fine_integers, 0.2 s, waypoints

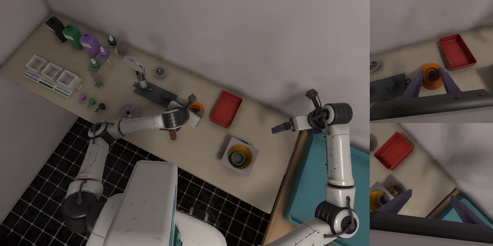R 585 -333 137, 15 9 -98, 49 -87 0, 128. L 563 61 62, 59 -16 -79, -25 -97 0, 55. Camera 158 -24 992, 33 11 -94, 34 -94 1
58473,-33258,13695,-29804,-7836,-2610,12783,56318,6107,6204,28749,-3631,9720,5483

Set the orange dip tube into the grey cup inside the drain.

58462,-33272,13705,-29803,-7833,-2615,12783,55813,5046,8443,28517,-4467,9532,4542
